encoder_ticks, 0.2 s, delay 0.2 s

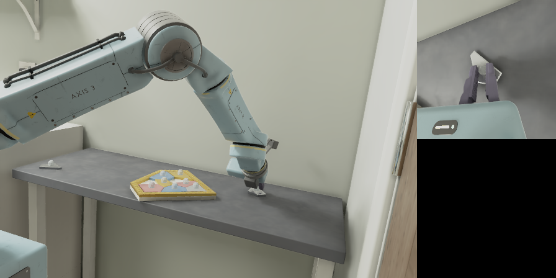R joints 57 55 25 85 -128 -12 -84, 633 -414 26, 70 -9 -71, -12 -99 0, 14. Torso joints 424. Camera -265 -555 329, 93 31 -20, 34 -94 9
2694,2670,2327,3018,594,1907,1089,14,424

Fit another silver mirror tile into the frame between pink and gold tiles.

2684,2651,2308,3017,599,1886,1111,0,424
